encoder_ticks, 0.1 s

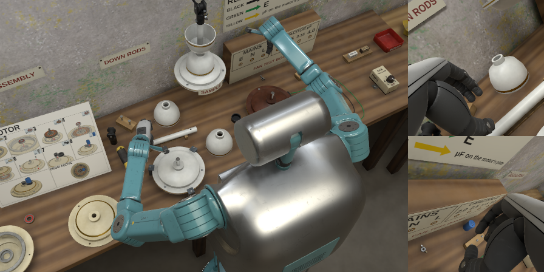R joints 61 27 -34 62 11 -94 69, 617 -396 1094, 1 3 -100, 49 -87 -2, 12, tips 17 27 106, 17 66 108, 6 44 74. L joints 29 33 -41 87 33 -35 22, 556 169 953, 23 -25 -94, -92 26 -29, 40, tips 14 -20 124, 21 -74 125, 4 -75 125. Torso joints 455. Base. Camera -373 444 2452, 47 -26 -84, -46 -89 1
2739,2354,1657,2750,2169,981,2831,12,17,27,106,17,66,108,6,44,74,2380,2420,1580,3034,2429,1655,2294,40,14,-20,124,21,-74,125,4,-75,125,455,0,0,2048

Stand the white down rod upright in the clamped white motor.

2750,2354,1650,2723,2157,991,2824,13,17,27,106,17,66,108,6,43,74,2431,2271,1574,2951,2255,1465,2382,40,15,-19,124,21,-74,125,4,-75,125,455,0,0,2048
